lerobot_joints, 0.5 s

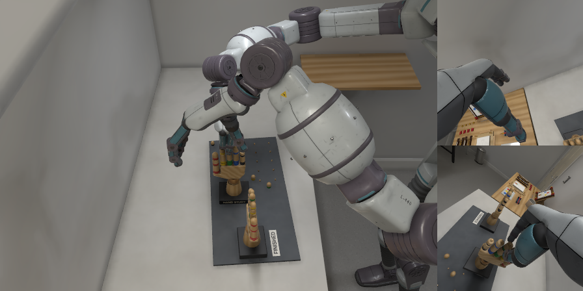R joints 76 41 -67 87 96 -67 -44, 725 -120 260, 1 0 -100, 16 99 0, 10, tips 22 37 153, 23 80 155, 8 54 87. L joints 87 33 -42 90 49 -101 35, 804 205 569, 0 0 -100, -100 0 0, 119, tips 22 14 152, 30 -130 154, 6 -130 154. Torso joints 554. Base. Camera 841 861 1215, -6 -72 -69, -99 14 -5
{"right_j1.pos": 76.4, "right_j2.pos": 41.1, "right_j3.pos": -66.6, "right_j4.pos": 86.8, "right_j5.pos": 96.4, "right_j6.pos": -67.5, "right_j7.pos": -43.5, "right_grip.pos": 8, "right_thumb_x.pos": 21.6, "right_thumb_y.pos": 36.7, "right_thumb_z.pos": 153.0, "right_index_x.pos": 23.3, "right_index_y.pos": 79.6, "right_index_z.pos": 155.1, "right_middle_x.pos": 8.5, "right_middle_y.pos": 54.2, "right_middle_z.pos": 86.6, "left_j1.pos": 86.9, "left_j2.pos": 33.3, "left_j3.pos": -42.3, "left_j4.pos": 89.9, "left_j5.pos": 48.9, "left_j6.pos": -100.7, "left_j7.pos": 34.6, "left_grip.pos": 100, "left_thumb_x.pos": 21.6, "left_thumb_y.pos": 13.6, "left_thumb_z.pos": 151.9, "left_index_x.pos": 29.9, "left_index_y.pos": -129.6, "left_index_z.pos": 153.6, "left_middle_x.pos": 5.8, "left_middle_y.pos": -130.1, "left_middle_z.pos": 154.5, "t1.pos": 554.5, "forward.pos": 0.0, "left.pos": 0.0, "turn_left.pos": 0.0}

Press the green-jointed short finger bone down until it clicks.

{"right_j1.pos": 76.5, "right_j2.pos": 42.3, "right_j3.pos": -64.5, "right_j4.pos": 87.6, "right_j5.pos": 98.7, "right_j6.pos": -68.2, "right_j7.pos": -44.1, "right_grip.pos": 8, "right_thumb_x.pos": 21.2, "right_thumb_y.pos": 36.2, "right_thumb_z.pos": 153.1, "right_index_x.pos": 23.2, "right_index_y.pos": 79.5, "right_index_z.pos": 155.1, "right_middle_x.pos": 8.5, "right_middle_y.pos": 53.9, "right_middle_z.pos": 92.2, "left_j1.pos": 86.9, "left_j2.pos": 33.3, "left_j3.pos": -42.3, "left_j4.pos": 90.0, "left_j5.pos": 48.9, "left_j6.pos": -100.8, "left_j7.pos": 34.7, "left_grip.pos": 100, "left_thumb_x.pos": 21.6, "left_thumb_y.pos": 13.6, "left_thumb_z.pos": 151.9, "left_index_x.pos": 29.9, "left_index_y.pos": -129.6, "left_index_z.pos": 153.6, "left_middle_x.pos": 5.8, "left_middle_y.pos": -130.1, "left_middle_z.pos": 154.5, "t1.pos": 554.5, "forward.pos": 0.1, "left.pos": 0.1, "turn_left.pos": 0.0}
